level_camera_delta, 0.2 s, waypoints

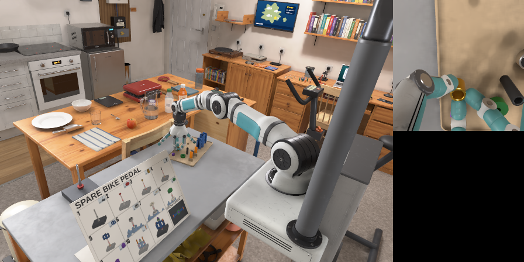R -50 827 1324, 0 100 0, 21 0 -98, 14, tips 0 -14 147, 104 -34 137, 8 12 147, -9 13 147, -104 -34 137. Base. Camera 1721, 3 47 88, 100 -7 0

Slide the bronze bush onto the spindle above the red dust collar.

R495485497500502500487t500505497i496501503m496495497r504495497l504501503 B500500500
